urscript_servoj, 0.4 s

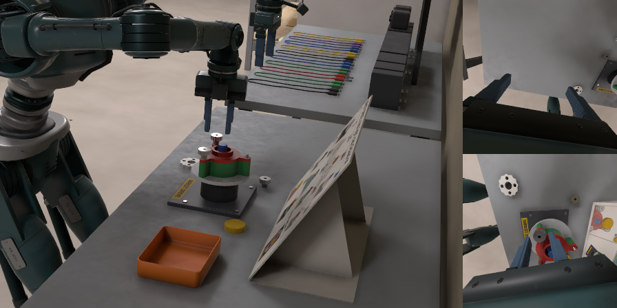R joints 101 12 -102 94 -80 80 159, 421 13 972, -1 -1 -100, 98 19 -1, 35. L joints 113 66 -102 101 -79 97 -145, 440 352 1062, 0 0 -100, 0 -100 0, 110. Torso joints 404. Base. Camera 841 -1533 1540, -22 90 -37, 96 27 8
servoj([1.7552, 0.2074, -1.7815, 1.6396, -1.3911, 1.3968, 2.7800]) # right
rq_move(174) # right
servoj([1.9651, 1.1535, -1.7789, 1.7630, -1.3867, 1.6908, -2.5359]) # left
rq_move(0) # left
set_torso([0.404])
set_base([0.000, 0.000, 0.0000])

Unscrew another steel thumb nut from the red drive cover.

servoj([1.7324, 0.2031, -1.8049, 1.6386, -1.4130, 1.3687, 2.8712]) # right
rq_move(222) # right
